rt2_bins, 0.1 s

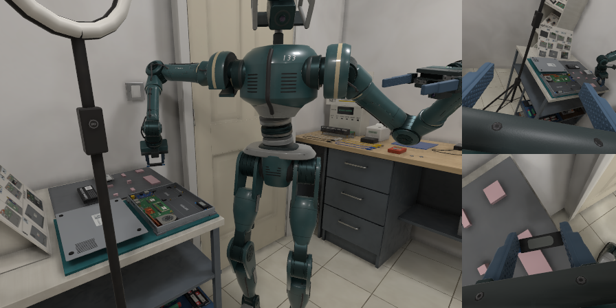R 145 -522 889, -44 -38 -82, -65 76 0, 53. L 307 372 1216, 51 -85 -15, -84 -53 11, 110. Base. Camera 1044 243 1234, -88 -38 -27, -39 92 -2

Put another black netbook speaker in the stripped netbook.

0 133 136 128 128 127 152 156 128 128 128 128 128 128 0 128 128 128
